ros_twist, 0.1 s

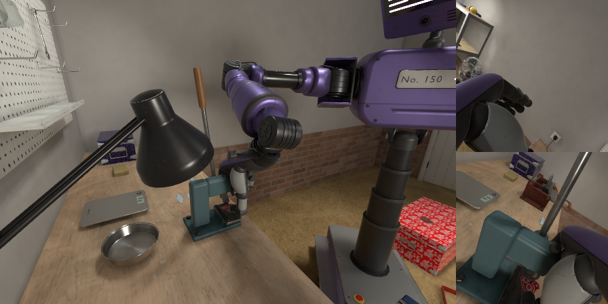R 619 -712 47, 8 -10 -99, -72 -70 1, 15, tips 29 51 194, 30 109 196, 11 76 123, -17 71 109, -37 69 99. L 726 3 659, 24 -90 -35, -97 -23 -8, 168, tips 26 18 216, 37 -182 218, 7 -183 219, -22 -184 213, -49 -181 180. Camera 1214 -529 459, -90 -29 -32, -30 95 -1

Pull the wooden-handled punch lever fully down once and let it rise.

right_twist: {linear: {x: 0.000, y: 0.000, z: 0.000}, angular: {x: 0.00, y: 0.00, z: 0.00}}
right_gripper: {position: 0.021}
right_thumb: {thumb_x: 0.000, thumb_y: 0.000, thumb_z: 0.000}
right_index: {index_x: 0.000, index_y: 0.000, index_z: 0.000}
right_middle: {middle_x: 0.000, middle_y: 0.004, middle_z: -0.010}
right_ring: {ring_x: -0.001, ring_y: -0.011, ring_z: -0.004}
right_little: {little_x: 0.000, little_y: 0.000, little_z: 0.000}
left_twist: {linear: {x: 0.000, y: 0.000, z: 0.000}, angular: {x: 0.00, y: 0.00, z: 0.00}}
left_gripper: {position: 0.168}
left_thumb: {thumb_x: 0.000, thumb_y: 0.000, thumb_z: 0.000}
left_index: {index_x: 0.000, index_y: 0.000, index_z: 0.000}
left_middle: {middle_x: 0.000, middle_y: 0.000, middle_z: 0.000}
left_ring: {ring_x: 0.000, ring_y: 0.000, ring_z: 0.000}
left_little: {little_x: 0.000, little_y: 0.000, little_z: 0.000}
